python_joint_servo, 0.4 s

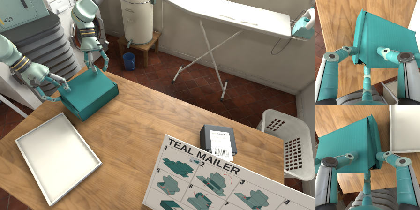R joints 112 35 -126 125 -132 53 43, 493 -101 928, 40 27 -88, -61 -64 -47, 47, tips 0 -32 147, 26 15 146, -29 16 147. L joints 105 36 -116 124 -133 61 36, 495 87 928, 39 -29 -88, 59 -65 48, 48, tips 0 33 147, 27 -16 146, -27 -17 146. Torso joints 343. Base. Camera 1069 -206 1466, -33 48 -81, 78 62 5
right.servo_j([1.956, 0.607, -2.198, 2.176, -2.304, 0.930, 0.755])
right.gripper.move(0.047)
right.move_thumb(0.000, -0.032, 0.147)
right.move_index(0.026, 0.015, 0.146)
right.move_middle(-0.029, 0.016, 0.147)
left.servo_j([1.834, 0.631, -2.029, 2.156, -2.315, 1.060, 0.621])
left.gripper.move(0.048)
left.move_thumb(0.000, 0.033, 0.147)
left.move_index(0.027, -0.016, 0.146)
left.move_middle(-0.027, -0.017, 0.146)
torso.move(0.343)
base.move(0.000, 0.000, 0.000)

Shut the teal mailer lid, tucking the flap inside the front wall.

right.servo_j([1.991, 0.397, -2.225, 1.874, -1.669, 1.136, 0.163])
right.gripper.move(0.048)
right.move_thumb(0.000, -0.032, 0.146)
right.move_index(0.028, 0.016, 0.146)
right.move_middle(-0.027, 0.015, 0.146)
left.servo_j([1.911, 0.411, -2.103, 1.851, -1.758, 1.249, 0.124])
left.gripper.move(0.047)
left.move_thumb(0.000, 0.032, 0.146)
left.move_index(0.028, -0.016, 0.146)
left.move_middle(-0.026, -0.015, 0.146)
